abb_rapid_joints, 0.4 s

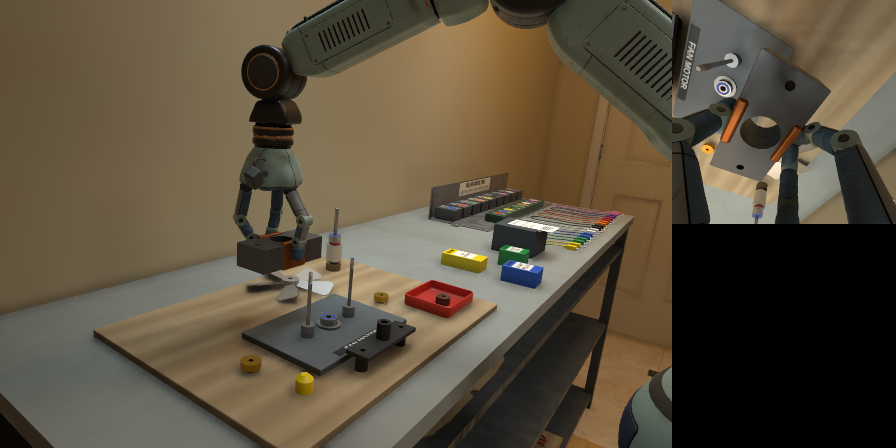R joints -18 38 72 -3 63 19, 567 178 139, 0 -1 -100, 100 0 0, 39, tips 0 -57 146, 5 11 141, -7 11 141. Torso joints 286. Base. Camera 44 697 353, 59 -77 -24, -78 -62 7
MoveAbsJ [-17.5,37.7,72.3,-2.9,63.2,18.7], vmax, fine, tool0;
g_MoveTo 39.2;
Set_thumb [0.0,-57.3,145.8];
Set_index [5.1,11.3,141.1];
Set_middle [-6.5,11.3,141.2];
Set_torso [286.2];
Set_base [0.0,0.0,0.0];

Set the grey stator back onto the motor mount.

MoveAbsJ [-16.5,26.2,88.7,-2.5,59.2,17.2], vmax, fine, tool0;
g_MoveTo 24.2;
Set_thumb [0.0,-4.2,128.2];
Set_index [-6.0,-20.7,121.8];
Set_middle [4.4,-19.7,122.2];
